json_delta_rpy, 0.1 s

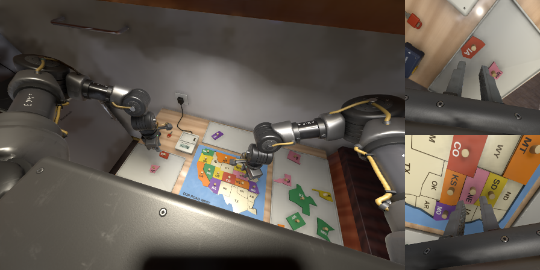R 385 -124 69, 0 -1 -100, 87 49 0, 24. L 380 330 114, 0 0 -100, -92 -40 0, 24. Base. Camera 118 20 728, 53 15 -83, 27 -96 0

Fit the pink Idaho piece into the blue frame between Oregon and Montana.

{"right": {"position": {"x": 3.1, "y": -17.2, "z": 3.3}, "rotation": {"roll": 0.0, "pitch": 0.0, "yaw": -3.4}}}
